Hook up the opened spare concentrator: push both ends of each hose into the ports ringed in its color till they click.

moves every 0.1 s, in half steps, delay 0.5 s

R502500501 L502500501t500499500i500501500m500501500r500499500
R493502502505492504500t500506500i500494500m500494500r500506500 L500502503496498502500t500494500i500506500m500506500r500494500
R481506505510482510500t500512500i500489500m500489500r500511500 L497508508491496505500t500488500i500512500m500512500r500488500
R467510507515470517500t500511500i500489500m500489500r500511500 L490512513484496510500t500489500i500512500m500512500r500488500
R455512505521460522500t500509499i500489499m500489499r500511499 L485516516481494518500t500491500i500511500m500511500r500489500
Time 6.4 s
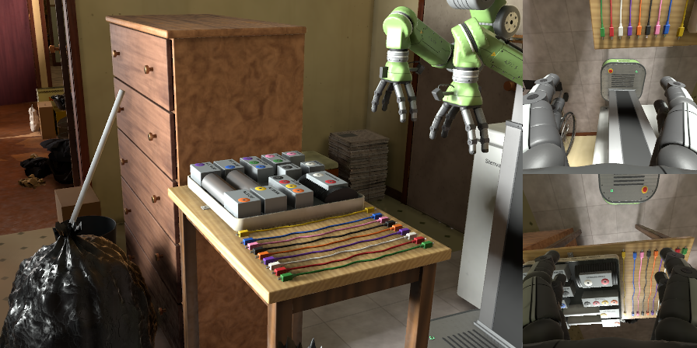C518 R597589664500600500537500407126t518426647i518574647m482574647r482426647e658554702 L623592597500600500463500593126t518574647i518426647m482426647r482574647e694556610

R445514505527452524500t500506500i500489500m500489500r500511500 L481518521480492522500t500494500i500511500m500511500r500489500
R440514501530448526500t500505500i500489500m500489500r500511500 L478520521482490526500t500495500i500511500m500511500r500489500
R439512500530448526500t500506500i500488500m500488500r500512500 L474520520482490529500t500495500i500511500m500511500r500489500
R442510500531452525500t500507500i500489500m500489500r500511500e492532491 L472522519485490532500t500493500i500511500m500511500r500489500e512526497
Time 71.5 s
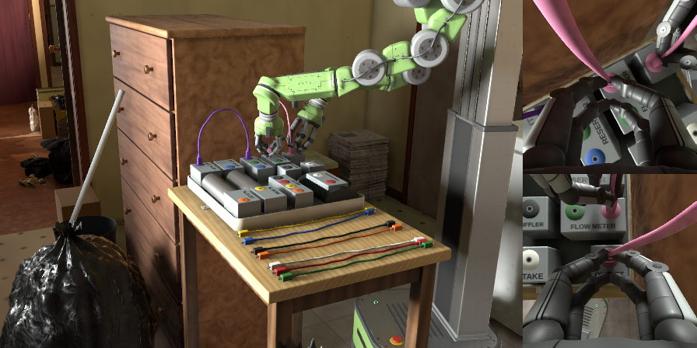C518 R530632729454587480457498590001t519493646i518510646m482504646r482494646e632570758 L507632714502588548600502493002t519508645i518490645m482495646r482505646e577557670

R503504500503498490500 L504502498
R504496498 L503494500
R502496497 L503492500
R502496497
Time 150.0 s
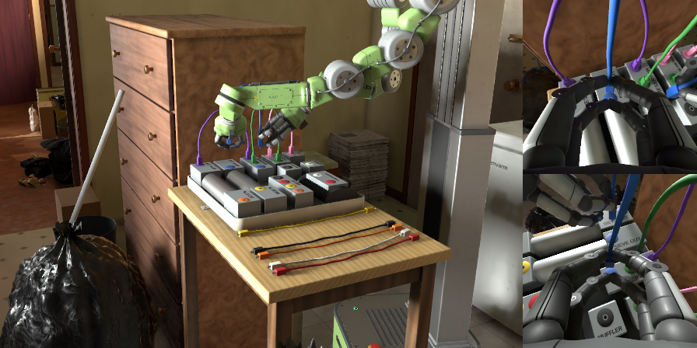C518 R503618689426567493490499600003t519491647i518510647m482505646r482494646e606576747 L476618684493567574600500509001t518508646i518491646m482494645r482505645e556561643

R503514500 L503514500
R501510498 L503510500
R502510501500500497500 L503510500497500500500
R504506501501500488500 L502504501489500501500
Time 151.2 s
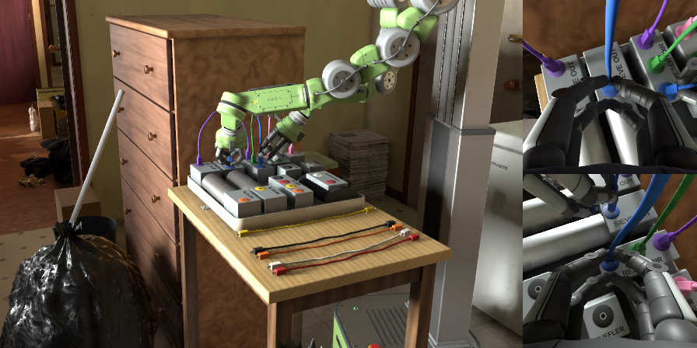C518 R504630689440580497491496599003t519491647i518510647m482505646r482494646e601576742 L476630684493580560600502510001t518508646i518491646m482494645r482505645e555561647

R508542503 L511542496
R505542504502498494500t499517491r500523486 L514546496
R506546505 L510542497t500484492i500525487r500477487
L510544497
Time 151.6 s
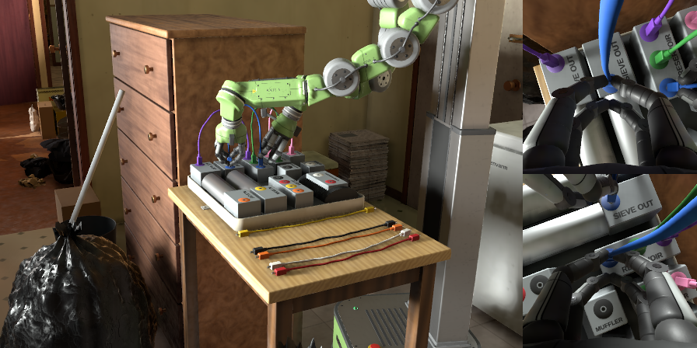C518 R504631690451587499491496600001t519493646i518510646m482505646r482495646e595574738 L476631683493588547600503509001t519508646i518491646m482494645r482505645e556561650

R506542505 L508540499
R505530504 L507528501
R503514502 L507512501
R502504501 L504500501
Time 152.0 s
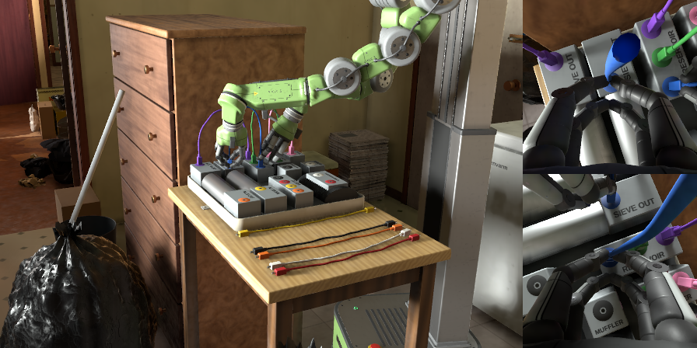C518 R504632689450586499491496599001t519493646i518510646m482505646r482495646e595574738 L476632683491587548599505509000t519507645i518491645m482494645r482505645e555561650

R502496501 L503494502
R503494500 L503492502
hold
Rt500512494i500480491m500483491r500516492
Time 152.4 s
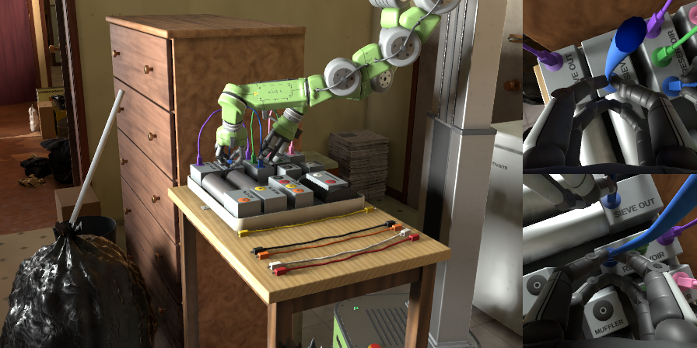C518 R505632689450587499491496599001t519493646i518510646m482505646r482495645e595574738 L476632683492587548599504509000t519507645i518491645m482494645r482505645e555561650

Rt500508497i500487495m500490495r500510496
L503494502
Ri500486494m500489495
R503496500r500511495
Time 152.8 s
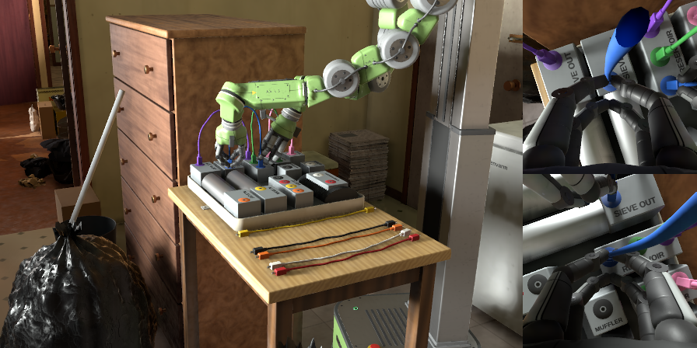C518 R504632689453588499490495599001t519493646i518510646m482505646r482495645e595574738 L476632683494588547600502509001t519508646i518491646m482494645r482505645e556561650

R504496501
Rt500510495i500484493m500487494r500512494
Rt500512494i500482491m500484492r500515492
Rt500514493i500479490m500482491r500517491
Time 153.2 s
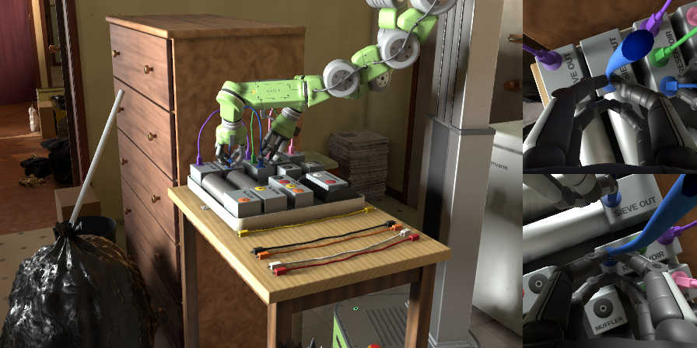C518 R505631689453589499490496599003t519491647i518510647m482506646r482494646e595574738 L476632683494588546600502509001t519508646i518491646m482494645r482505645e556561650

Rt500516492i500477488m500480489r500520489
Rt500514493i500479490m500482491r500517491 Lt500485492i500523488m500520489r500480489
R504496501t500506497i500489495m500493496r500507496 L503494500t500494496i500512494m500509495r500492495
R506494499t500497499i500501499m500505500r500495500 Lt500504500i500498499m500495500r500506500
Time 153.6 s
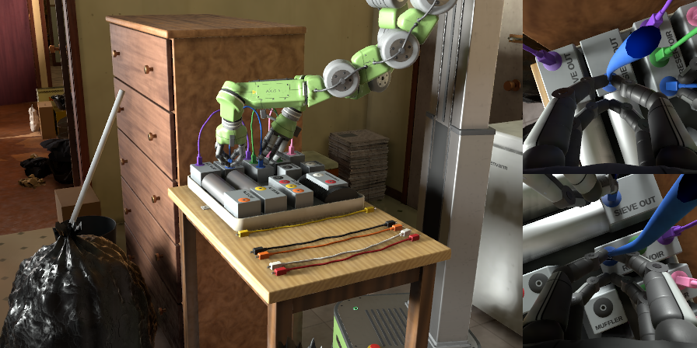C518 R505631689454589499490496599003t519492647i518510647m482506646r482495646e595574738 L476632683494588546600502509001t519508646i518491646m482494645r482505645e556561650

Rt500494500i500505500m500509501r500491501 L503492500t500507500i500493500m500490501r500511501
R514484501497500500500t500494500i500505500 L505484491501500498500t500507501i500492501
R529470502493500499500i500505499r500494501 L508472473501500496500i500493501
R545446495493498499500i500502500m500503500 L513460454498498496500t500502501i500497501m500497501e506504482
R556422483496494499500 L520452436492494497500
R559402473498488496500i500499500 L535456433487488497500t500499500i500501500
R555392469501482493500 L553464440482480496500
